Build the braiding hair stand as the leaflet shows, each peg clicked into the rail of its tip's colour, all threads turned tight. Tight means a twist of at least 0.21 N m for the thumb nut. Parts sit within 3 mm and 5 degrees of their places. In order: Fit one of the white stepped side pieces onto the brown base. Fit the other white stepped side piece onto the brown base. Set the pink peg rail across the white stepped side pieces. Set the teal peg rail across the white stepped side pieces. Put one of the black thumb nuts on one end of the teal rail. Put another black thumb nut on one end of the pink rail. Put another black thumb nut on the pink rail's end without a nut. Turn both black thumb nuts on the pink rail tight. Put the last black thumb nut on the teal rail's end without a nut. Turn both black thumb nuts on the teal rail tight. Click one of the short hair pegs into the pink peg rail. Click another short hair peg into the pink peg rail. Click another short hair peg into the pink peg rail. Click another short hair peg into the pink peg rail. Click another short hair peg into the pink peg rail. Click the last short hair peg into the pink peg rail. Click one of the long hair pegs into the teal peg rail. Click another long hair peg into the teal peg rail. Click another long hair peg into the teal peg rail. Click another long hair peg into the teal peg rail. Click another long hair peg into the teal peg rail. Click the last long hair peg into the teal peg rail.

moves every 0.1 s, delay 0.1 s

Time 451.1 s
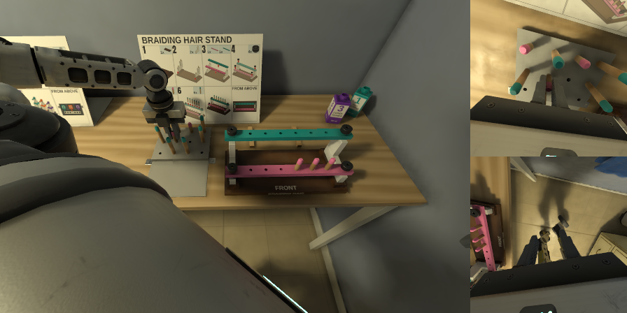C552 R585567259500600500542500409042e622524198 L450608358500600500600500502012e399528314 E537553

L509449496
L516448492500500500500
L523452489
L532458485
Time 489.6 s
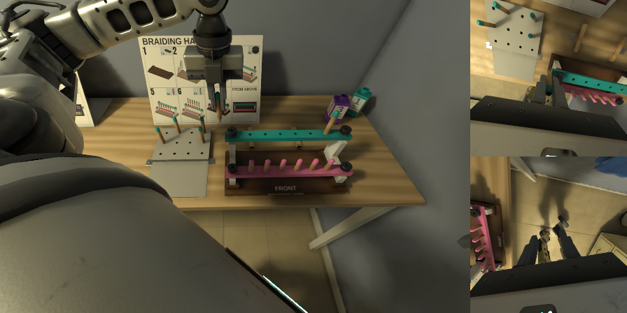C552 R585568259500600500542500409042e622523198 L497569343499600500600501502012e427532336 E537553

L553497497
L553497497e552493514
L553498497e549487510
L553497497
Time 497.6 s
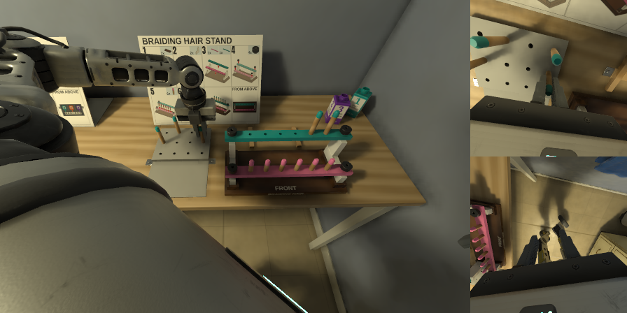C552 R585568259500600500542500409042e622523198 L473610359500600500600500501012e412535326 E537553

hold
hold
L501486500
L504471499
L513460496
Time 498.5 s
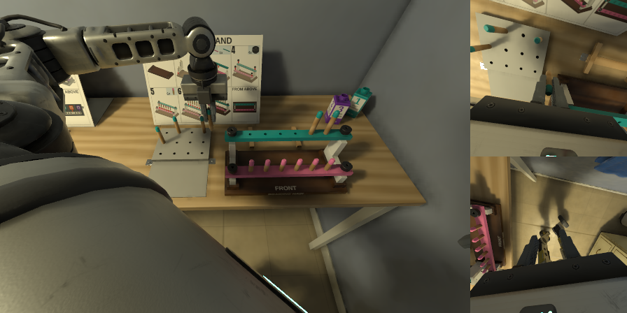C552 R585568259500600500542500409042e622523198 L488588355500600500600500501012e419534332 E537553

L551479486
L552480485
L552480486
L551480486
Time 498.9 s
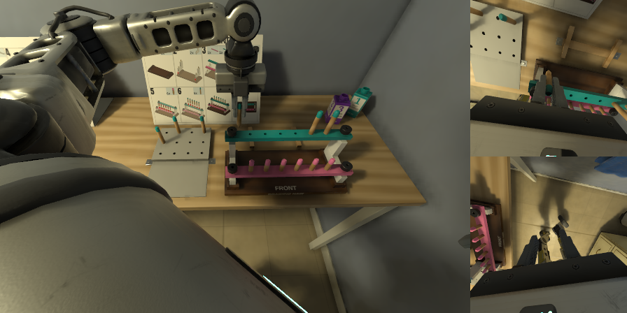C552 R585568259500600500542500409042e622523198 L510579348500600500600500501012e439533340 E537553

L551480486
L551480485e551489506
L550481485
L545487487
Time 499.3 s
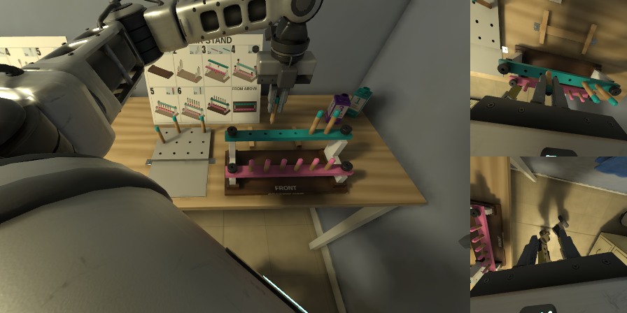C552 R585567259500600500542500409042e621523198 L532570342500600500600500501012e461529343 E537553

L537496490
L524509494
L511519497
L503517499
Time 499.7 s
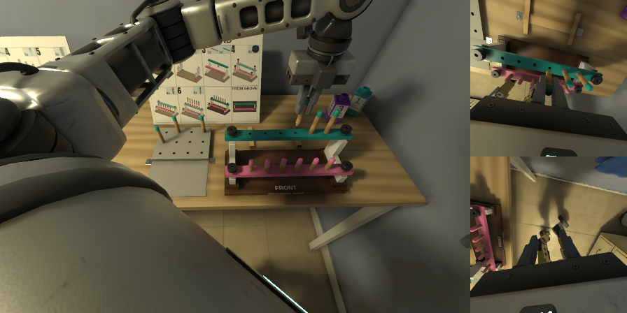C552 R585567259500600500542500409042e621523199 L543572339500600500600500501012e472530342 E537553

L501509500
hold
hold
hold
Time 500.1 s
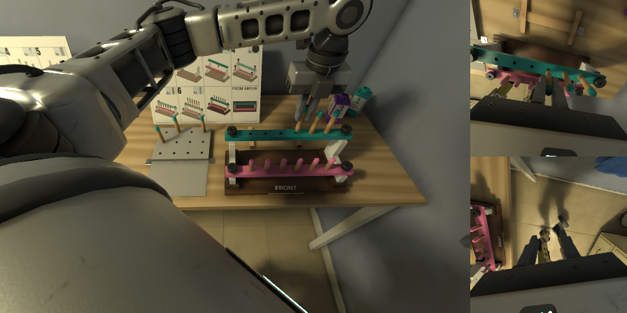C552 R585567259500600500542500409042e621523198 L543575339500600500600500501012e472531342 E537553

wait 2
L500501500
L499503500
L499505500
L500505500
L500506500
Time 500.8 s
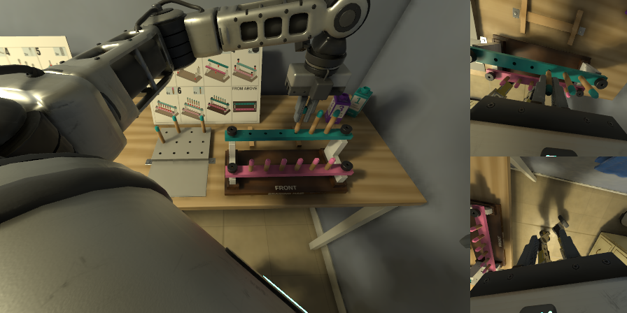C552 R585567259500600500542500409042e621523198 L543576339500600500600500501012e472532342 E537553

L500506500
L500506500
L500508500
L500509500500500500500
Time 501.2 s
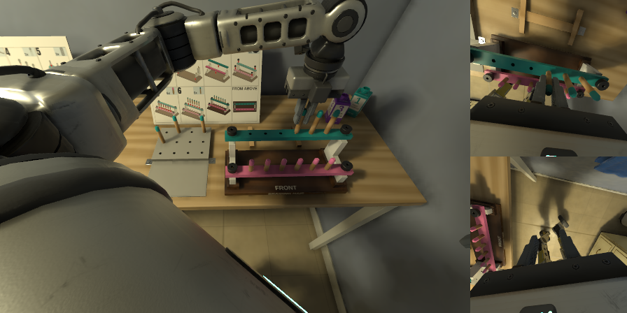C552 R585567259500600500542500409042e622523199 L543578339500600500600500501012e472533342 E537553

L500510500
L500512500
L500512500
hold
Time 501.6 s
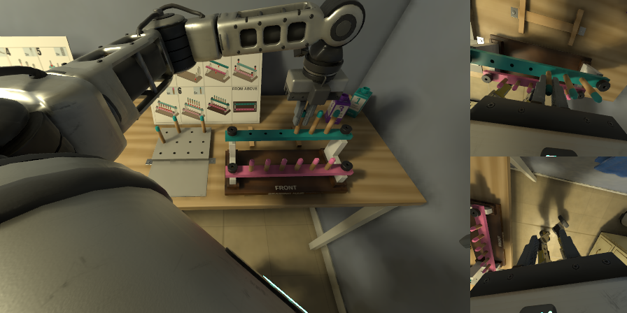C552 R585567259500600500542500409042e622523199 L543579339501600500600499501012e472534342 E537553

L500507500
L500504500
L500502500
L500500500
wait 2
L500500500500500500515
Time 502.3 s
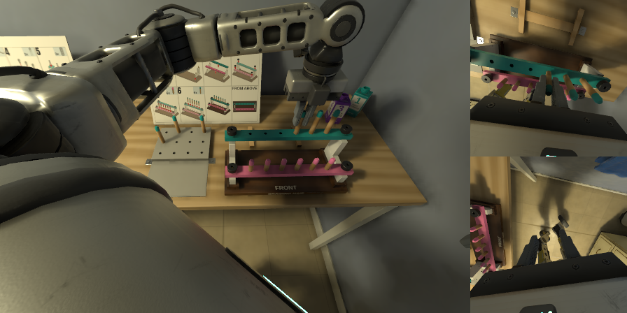C552 R585567259500600500542500409042e621523198 L543579339500600500600500501012e471534342 E537553

hold
hold
hold
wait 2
L500486500
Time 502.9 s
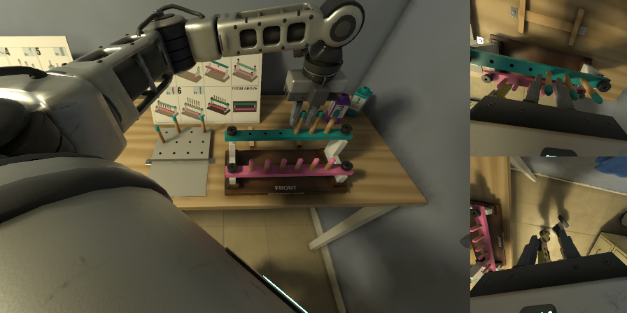C552 R585567259500600500542500409042e621523198 L543579339500600500600500501027e471534342 E537553

L499473500
L493468501
L484473503e487484503
L470488506
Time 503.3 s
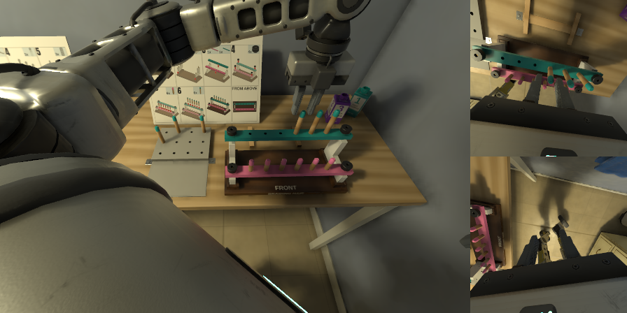C552 R585568259500600500542500409042e621523198 L540567339500600500600500501027e469528342 E537553

L458504508
L451513508
L450515509
L449516509
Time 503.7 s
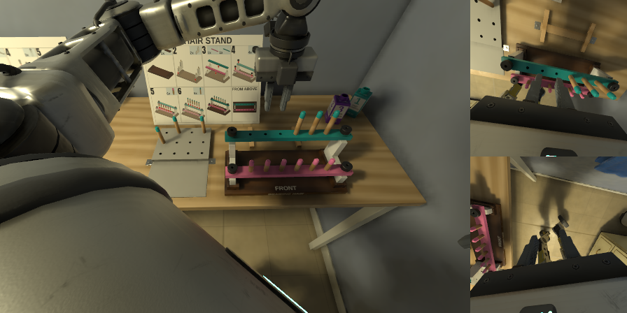C552 R585568259500600500542500409042e622523198 L520571343501600500600499501027e449531342 E537553

L449516509
L449516509
L449516509
L449516509
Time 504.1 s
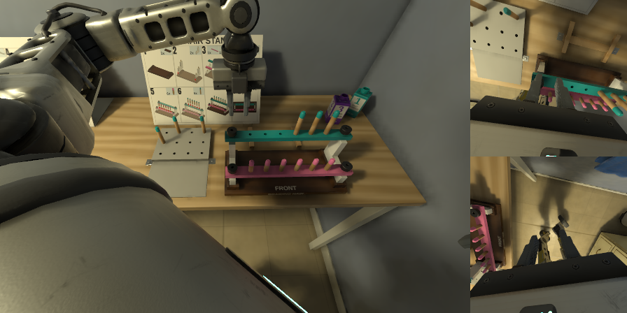C552 R585568259500600500542500409042e622523198 L498578347501600500600499501027e427533336 E537553

L449516509
L449516510
L449516510
L449516509
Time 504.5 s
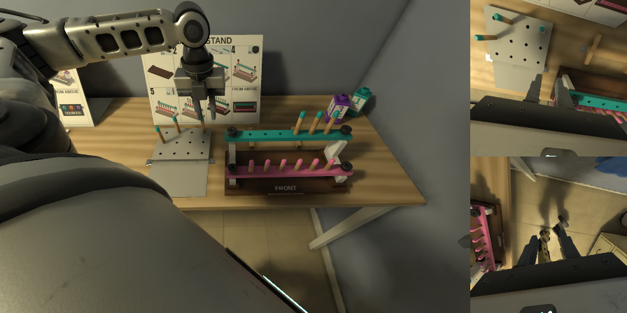C552 R585568259500600500542500409042e622523198 L476585351501600500600499501027e409531324 E537553

L449516509
L449516509
L449515509
L450515509
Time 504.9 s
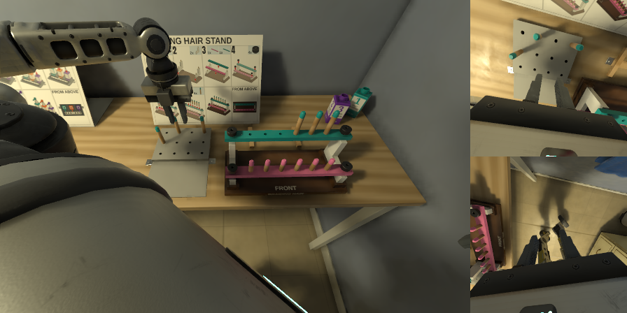C552 R585568259500600500542500409042e622523198 L451593355501600500600499501027e397526311 E537553

L453515509e486495479
L464513506e491498485
L477510504
L489506502
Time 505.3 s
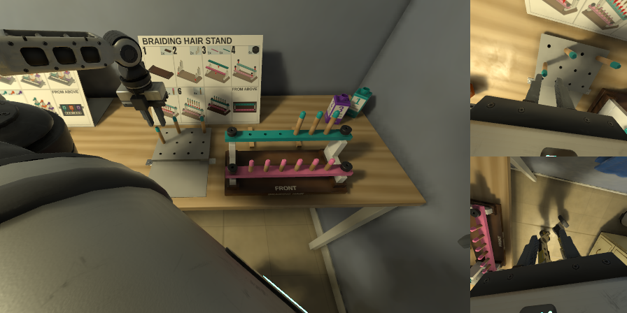C552 R585568259500600500542500409042e622523198 L438598358501600500600499501027e393524304 E537553

L497502501
hold
hold
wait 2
L501512500
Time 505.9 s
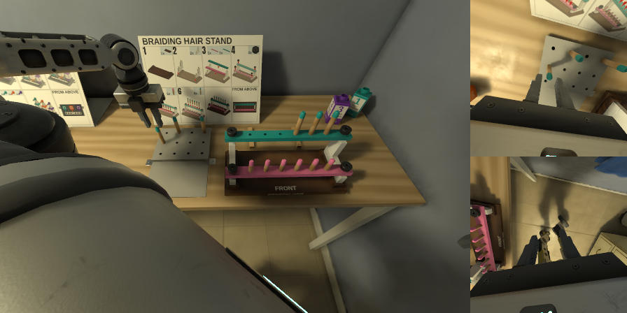C552 R585568259500600500542500409042e621523198 L437598358500600500600500501027e393524304 E537553

L502525501
L501529501500500501500
L500525500
L500514500
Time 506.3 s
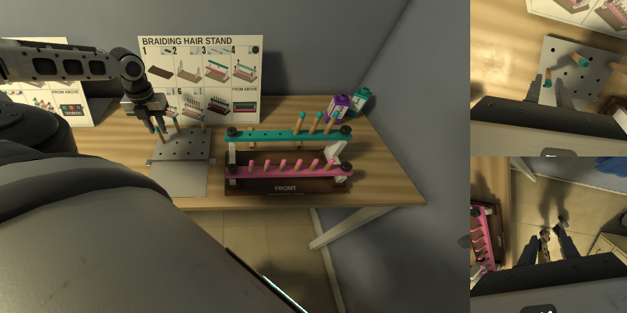C552 R585568259500600500542500409042e621523198 L438608358500600500600500501027e395525308 E537553

L500505499500500500473
L500500500
hold
hold
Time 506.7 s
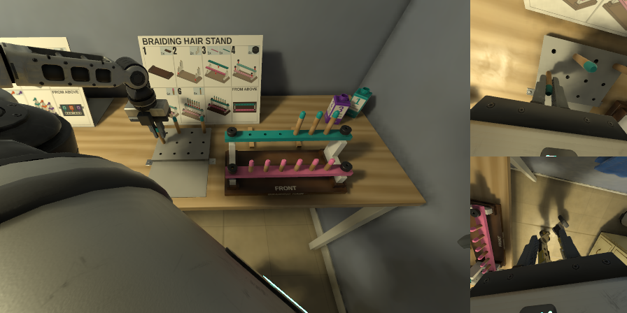C552 R585568259500600500542500409042e621523198 L438610358500600500600500501012e395525308 E537553

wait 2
L501487500
L504474499
L514466497
L525464495500499500500
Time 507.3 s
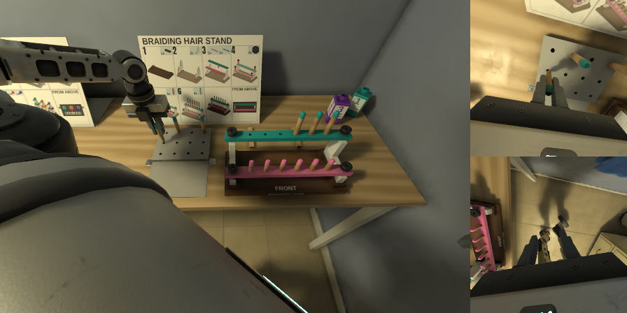C552 R585568259500600500542500409042e622523198 L439603358500600500600500501012e394524307 E537553

L537469493
L544476491
L548480490
L548481490
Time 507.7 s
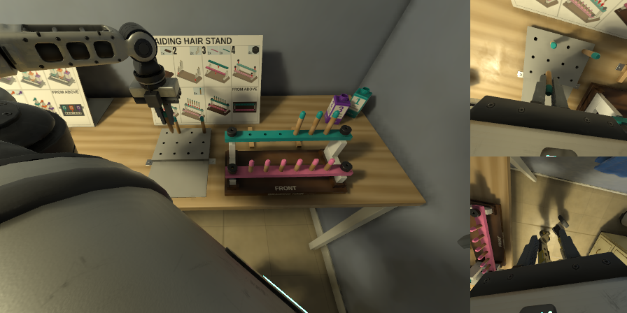C552 R585568259500600500542500409042e622523198 L455590354499600500600501502012e399527313 E537553

L548481490
L548480491
L548481491
L548481491e536505529
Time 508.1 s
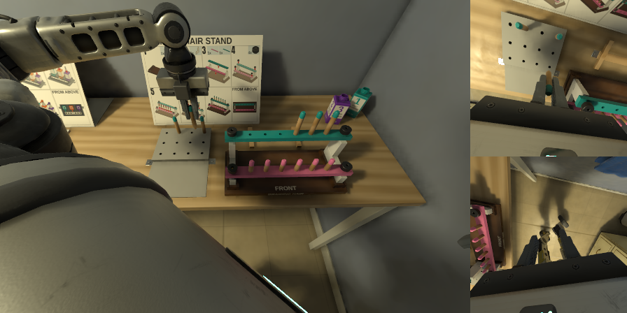C552 R585568259500600500542500409042e622523198 L476582350499600500600501502012e411531326 E537553

L548481490e538502527
L548480490e541499525
L548481490
L548481490
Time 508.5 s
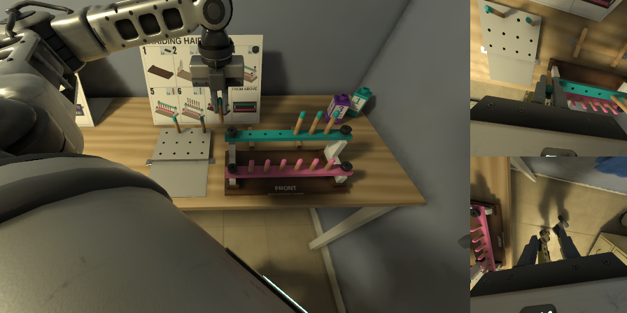C552 R585568259500600500542500409042e622523198 L497573346499600500600501502012e430531337 E537553

L548481490
L548481491
Re500501500 L547484490e547484508
L546491491e544482504
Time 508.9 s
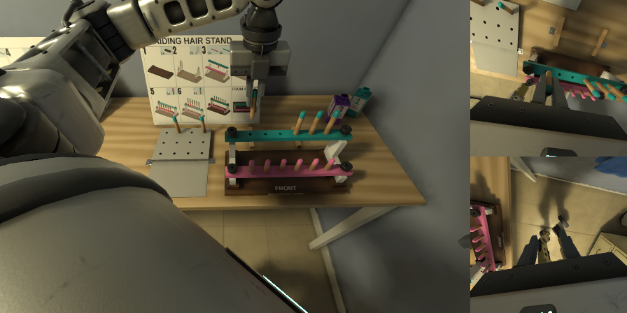C552 R585568259500600500542500409042e621523198 L518565342499600500600501502012e451527342 E537553

L538506493
L527521495
L514527497
L505525499
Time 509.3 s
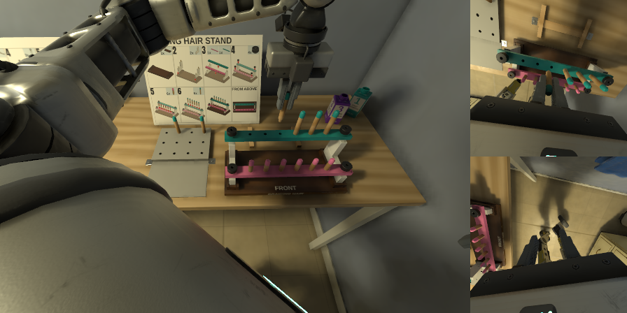C552 R585568259500600500542500409042e621524198 L532569339499600500600501502012e462528343 E537553

L501517500
L500509500
hold
hold
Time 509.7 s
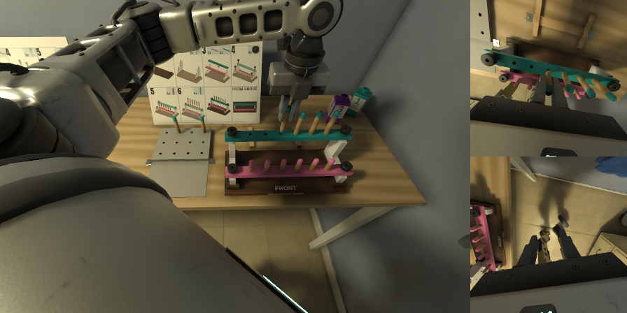C552 R585568259500600500542500409042e622524198 L533576339500600500600500502012e462530343 E537553

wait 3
L500501500
L499503500
L499504499
L500505499
